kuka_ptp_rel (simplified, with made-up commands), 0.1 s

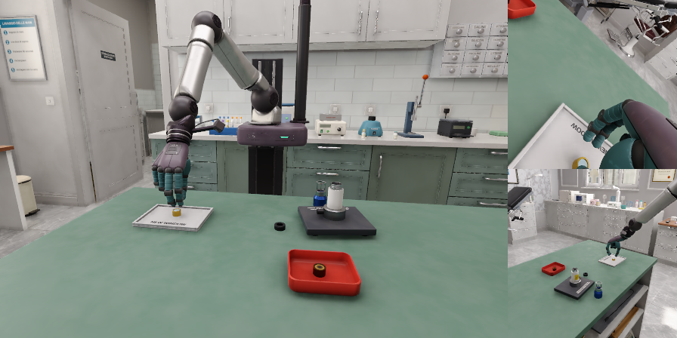R joints 42 50 26 94 -6 6 -27, 615 -164 894, 0 0 -100, 100 5 0, 29, tips 15 25 125, 24 68 125, 6 69 126, -10 40 66, -22 39 59. Torso joints 718. Camera 1222 88 1131, -96 -11 -25, -11 99 1

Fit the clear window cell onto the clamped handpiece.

PTP_REL {A1 0.08, A2 0.17, A3 0.02, A4 0.03, A5 -0.07, A6 -0.15, A7 -0.06}
